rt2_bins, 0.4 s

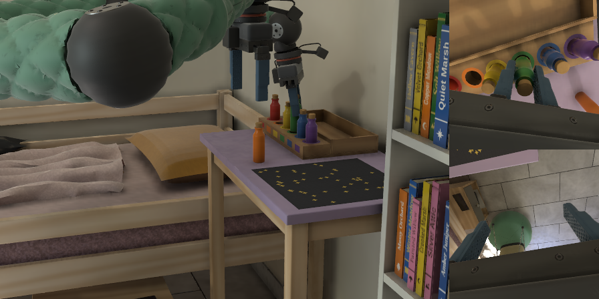R 663 -330 1016, 0 0 -100, 0 -100 0, 110. L 953 52 871, 14 -10 -98, -56 -83 0, 26. Base. Camera 194 -1469 1249, 33 90 -27, 94 -35 -1

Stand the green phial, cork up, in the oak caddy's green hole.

0 128 128 128 128 128 128 0 128 128 109 128 128 128 217 128 128 128
